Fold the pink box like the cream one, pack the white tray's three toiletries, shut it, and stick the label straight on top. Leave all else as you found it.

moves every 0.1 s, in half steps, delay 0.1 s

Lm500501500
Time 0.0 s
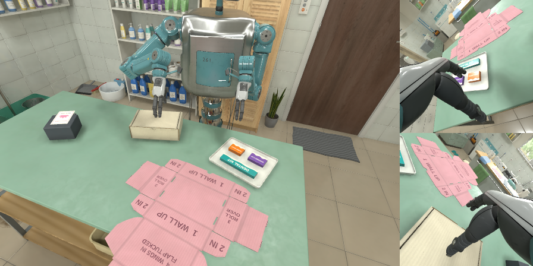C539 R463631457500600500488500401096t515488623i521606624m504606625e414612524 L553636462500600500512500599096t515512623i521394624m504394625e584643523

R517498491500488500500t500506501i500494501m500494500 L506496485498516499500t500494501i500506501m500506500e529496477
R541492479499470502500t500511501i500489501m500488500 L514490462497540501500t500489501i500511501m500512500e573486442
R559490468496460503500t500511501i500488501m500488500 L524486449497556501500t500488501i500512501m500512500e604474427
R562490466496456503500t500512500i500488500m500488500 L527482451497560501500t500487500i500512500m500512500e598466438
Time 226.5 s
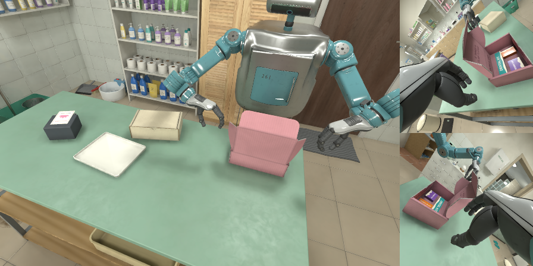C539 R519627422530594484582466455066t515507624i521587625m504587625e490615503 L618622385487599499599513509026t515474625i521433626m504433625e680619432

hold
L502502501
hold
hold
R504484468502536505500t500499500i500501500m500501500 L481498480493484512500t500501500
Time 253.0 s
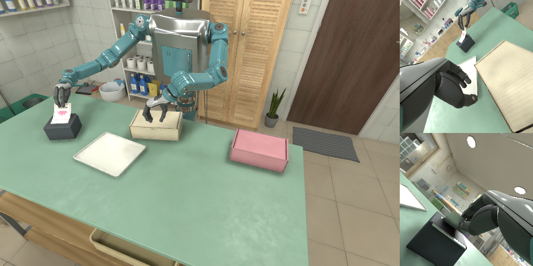C539 R337641474509568427509426433000t515540623i521551625m504553624e363622586 L459637442492600500600508501028t515475624i521431625m504432625e527607495

R502466492
R501458494
R501452494
R500450496
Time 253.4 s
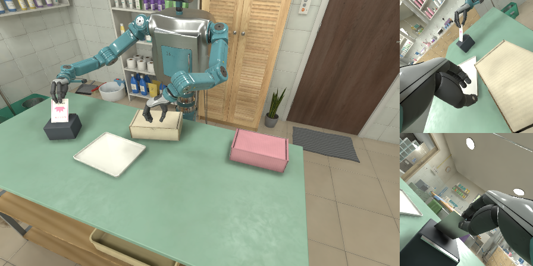C539 R338634473509567426509426434000t515540623i521551625m504553624e361619586 L459637442492600500600508501028t515475624i521431625m504432625e527607495

R499468497
hold
R500500500
hold
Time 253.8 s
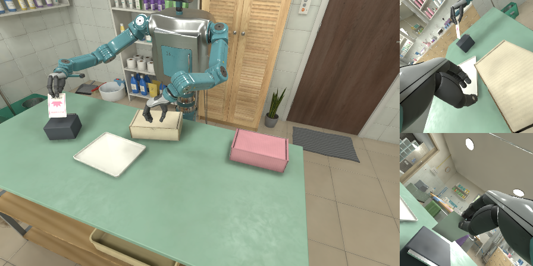C539 R337627472509567426509426434000t515540623i521551625m504553624e358616587 L459637442492600500600508501028t515475624i521431625m504432625e527607495

R507498499
R541498500498506499500m501497499
R575500501497512501500
R572498501496510500500
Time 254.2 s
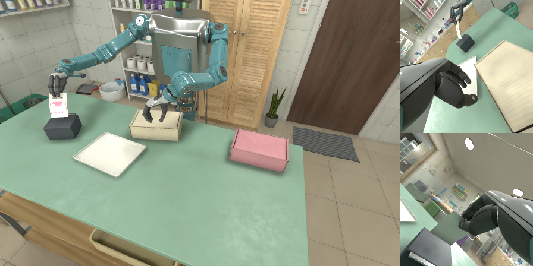C539 R341627472508567426507425434000t515540623i521551625m504553624e358616589 L459637442492600500600508501028t515475624i521431625m504432625e527607495

R550496500496506500500
R540498497
R540496497497502501500
R538496501497504501500
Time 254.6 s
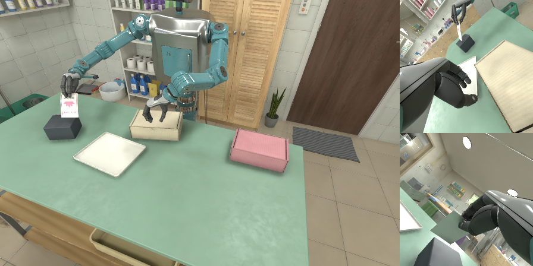C539 R353626472504565424504424435000t515540623i521551625m505552625e354612595 L459637442492600500600508501028t515475624i521431625m504432625e527607495

R544498504498506499500
R567502503498510499500
R591504500497514501500
R600504501497514501500
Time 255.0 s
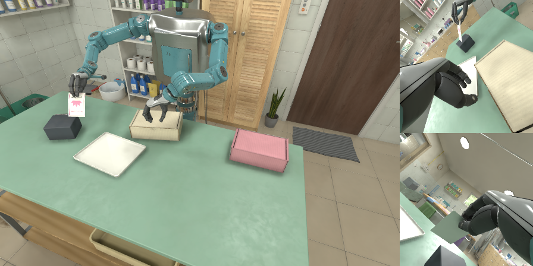C539 R364625472500563422501422437000t515540623i521551625m505552625e349598593 L459637442492600500600508501028t515475624i521431625m504432625e527607495

R600502501496514500500
R599500502495514502500m500497498e522536457
R600498501495514502500e531546453
R601498499496514500500
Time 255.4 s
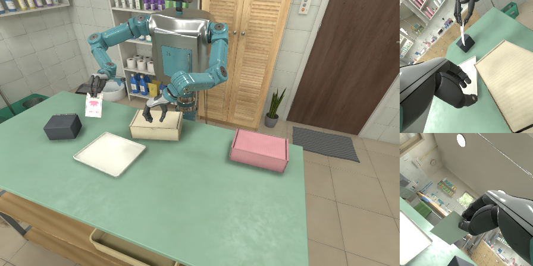C539 R385625472491560421495420440000t515540623i521551625m505552624e352601585 L459637443492600500600508501028t515475624i521431625m504432625e527607495

R601496499496514500500
R600498501495514502500
R598496500495514502500
R598496500495514502500
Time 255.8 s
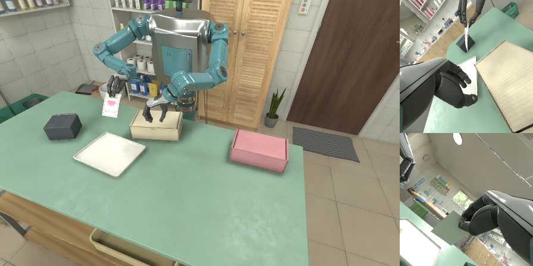C539 R407625472482557420489418444000t515540623i521551625m505552624e362611572 L459637442492600500600508501028t515475624i521431625m504432625e527607495

R600498501495514502500e582538435
R601498499494514499500e590534438
R585498499496512500500
R546500500
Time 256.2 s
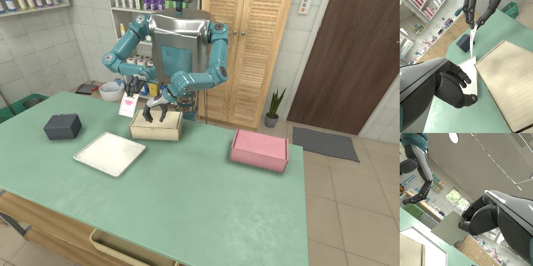C539 R428624472474554420483416449000t515540623i521551625m505552624e380620558 L459637442492600500600508501028t515475624i521431625m504432625e527607495

hold
hold
R500500500
B500501500
